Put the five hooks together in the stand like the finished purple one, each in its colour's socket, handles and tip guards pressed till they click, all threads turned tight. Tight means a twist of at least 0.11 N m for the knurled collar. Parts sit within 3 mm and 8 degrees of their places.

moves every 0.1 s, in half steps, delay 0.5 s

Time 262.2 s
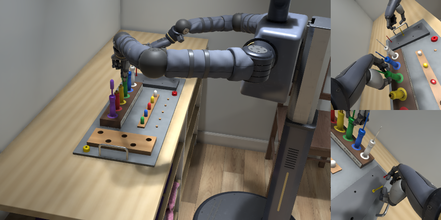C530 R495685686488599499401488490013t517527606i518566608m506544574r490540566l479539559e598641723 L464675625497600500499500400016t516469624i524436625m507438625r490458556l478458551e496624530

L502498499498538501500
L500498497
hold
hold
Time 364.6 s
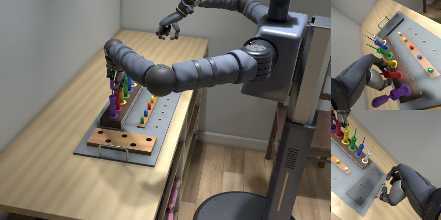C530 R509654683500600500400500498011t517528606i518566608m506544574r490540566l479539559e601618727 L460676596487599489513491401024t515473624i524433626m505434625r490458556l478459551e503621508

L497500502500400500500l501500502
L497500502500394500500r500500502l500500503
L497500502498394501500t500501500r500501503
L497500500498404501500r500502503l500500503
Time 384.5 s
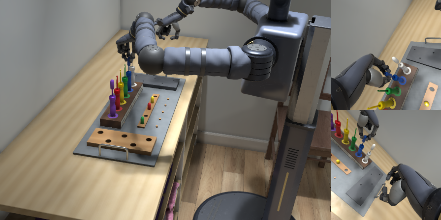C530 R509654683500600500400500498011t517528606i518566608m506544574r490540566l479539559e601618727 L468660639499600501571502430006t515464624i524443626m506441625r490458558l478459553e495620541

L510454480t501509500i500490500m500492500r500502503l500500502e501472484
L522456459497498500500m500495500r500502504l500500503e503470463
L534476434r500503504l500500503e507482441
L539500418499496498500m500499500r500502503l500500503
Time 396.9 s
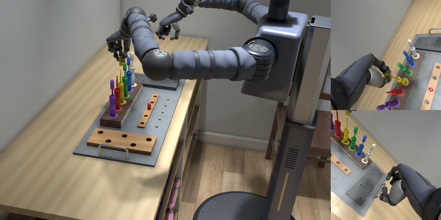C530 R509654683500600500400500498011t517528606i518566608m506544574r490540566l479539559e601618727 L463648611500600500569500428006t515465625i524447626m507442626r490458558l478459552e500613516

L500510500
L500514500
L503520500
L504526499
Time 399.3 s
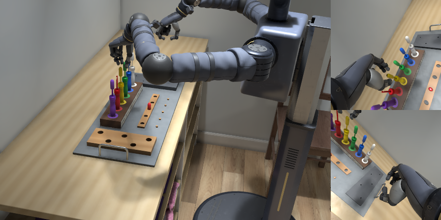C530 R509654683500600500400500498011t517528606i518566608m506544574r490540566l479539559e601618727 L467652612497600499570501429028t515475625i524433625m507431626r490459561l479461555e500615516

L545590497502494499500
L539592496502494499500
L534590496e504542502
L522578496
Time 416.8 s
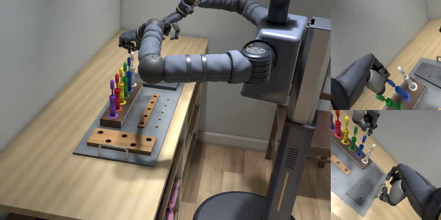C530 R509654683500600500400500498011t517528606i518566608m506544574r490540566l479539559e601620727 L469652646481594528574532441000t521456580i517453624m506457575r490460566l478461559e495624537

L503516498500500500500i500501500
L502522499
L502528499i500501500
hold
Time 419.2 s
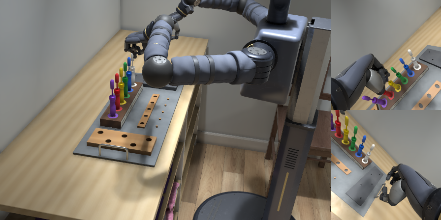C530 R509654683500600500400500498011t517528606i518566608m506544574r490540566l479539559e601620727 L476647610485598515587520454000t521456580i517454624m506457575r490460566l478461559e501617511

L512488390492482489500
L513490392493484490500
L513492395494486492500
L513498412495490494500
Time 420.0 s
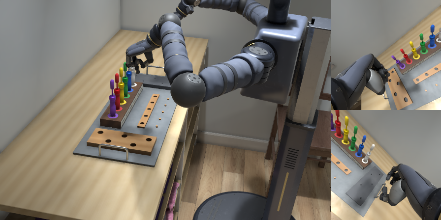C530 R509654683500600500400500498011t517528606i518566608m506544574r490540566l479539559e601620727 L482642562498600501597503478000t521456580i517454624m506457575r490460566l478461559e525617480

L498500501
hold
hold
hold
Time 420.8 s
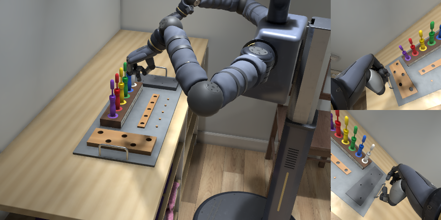C530 R509654683500600500400500498011t517528606i518566608m506544574r490540566l479539559e601620727 L484642553500600500598500481000t521456580i517454624m506457575r490460566l478461559e532618475

Lt500499502i499496501
Lt500501516i498481504m500499511r500501505l500501501
Lt497517537i500461504m499487533r500499524l501503514
Lt495546541i501454502m498456547r498473550l499490539
Lt496550526i504457497m498443537r497445550l494457546
Lt497539505i502472495m500458516r497437528l493435527
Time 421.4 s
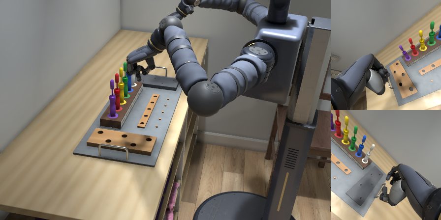C530 R509654683500600500400500498011t517528606i518566608m506544574r490540566l479539559e601620727 L484642553500600500598500481000t521456581i517453624m506457575r490460566l478461559e532618475

Lt499518497i503486496m500477501r500463506l496446503
Lm500489499r501482498l500476494
Lr501493498l500492496
Lm500497500
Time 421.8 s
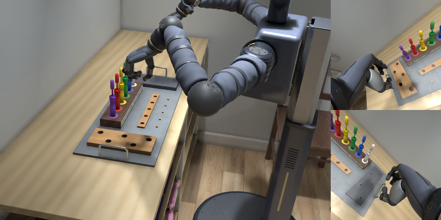C530 R509654683500600500400500498011t517528606i518566608m506544574r490540566l479539559e601620727 L484642553500600500598500481066t516494626i518408628m504419624r488437617l476451600e532618475

Ll499495497
hold
hold
hold
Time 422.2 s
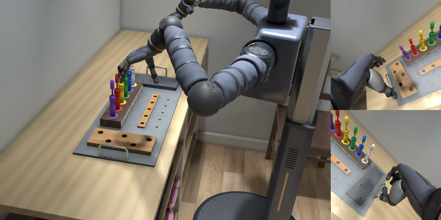C530 R509654683500600500400500498011t517528606i518566608m506544574r490540566l479539559e601620727 L484642553500600500598500481096t515512623i521395624m504394625r488395622l473401605e532618475

hold
hold
hold
hold
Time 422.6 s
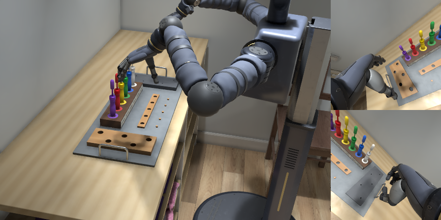C530 R509654683500600500400500498011t517528606i518566608m506544574r490540566l479539559e601620727 L484642553500600500598500481096t515512623i521395624m504394625r488394621l473399604e532618475

hold
hold
hold
hold
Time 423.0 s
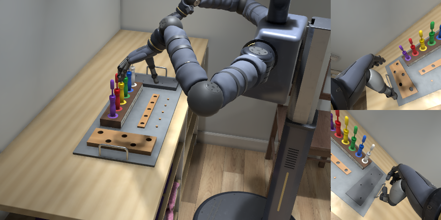C530 R509654683500600500400500498011t517528606i518566608m506544574r490540566l479539559e601620727 L484642553500600500598500481096t515512623i521395624m504394625r488394621l473399604e532618475

hold
hold
hold
hold
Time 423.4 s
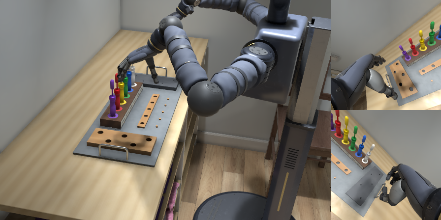C530 R509654683500600500400500498011t517528606i518566608m506544574r490540566l479539559e601620727 L484642553500600500598500481096t515512623i521395624m504394625r488394621l473399604e532618475

done
